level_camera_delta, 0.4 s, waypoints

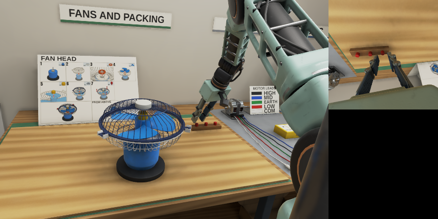R 175 377 915, -23 90 37, -86 -1 -51, 32. Base. Camera 447, 3 36 93, 100 -7 0

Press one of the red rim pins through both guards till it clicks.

R495517507500499501500 B500500500
